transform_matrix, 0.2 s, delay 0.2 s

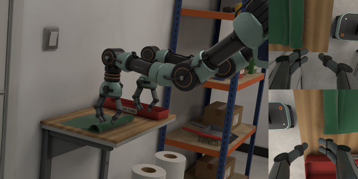R 619 -148 928, 0 0 -100, 100 1 0, 26, tips 0 -22 145, 12 21 147, -12 21 146. L 619 149 928, 0 0 -100, -100 -1 0, 26, tips 0 22 145, 12 -21 147, -12 -21 147. Base. Camera -224 1547 1355, 46 -87 -18, -87 -48 11
right matrix: -0.006 1.000 0.003 0.619 1.000 0.006 0.001 -0.148 0.001 0.003 -1.000 0.928; gripper: 0.026; thumb: 0.000 -0.022 0.145; index: 0.012 0.021 0.147; middle: -0.012 0.021 0.146
left matrix: 0.005 -1.000 0.003 0.619 -1.000 -0.005 -0.001 0.149 0.001 -0.003 -1.000 0.928; gripper: 0.026; thumb: 0.000 0.022 0.145; index: 0.012 -0.021 0.147; middle: -0.012 -0.021 0.147
base: 0.000 0.000 0.000

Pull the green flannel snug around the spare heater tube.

right matrix: -0.006 1.000 0.003 0.618 1.000 0.006 0.001 -0.148 0.001 0.003 -1.000 0.929; gripper: 0.027; thumb: 0.000 -0.023 0.146
left matrix: 0.005 -1.000 0.003 0.617 -1.000 -0.005 -0.001 0.149 0.001 -0.003 -1.000 0.928
base: 0.039 0.002 -0.004
